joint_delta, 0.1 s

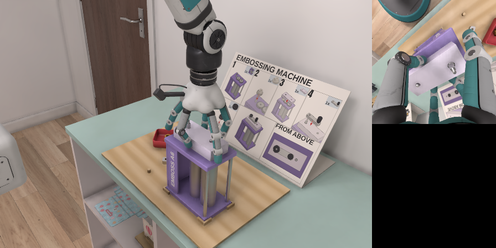R joints 6 40 106 0 34 -2, 576 -50 206, 0 0 -100, 100 -7 0, 59, tips 0 -38 146, 90 -29 145, 22 30 146, -22 31 146, -89 -29 145. Torso joints 858. Base. Camera 74 -512 653, 60 61 -52, 72 -69 1

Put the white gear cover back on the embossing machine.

R500500500500499500504t500498499i500500500m501502500r499502500l500500500
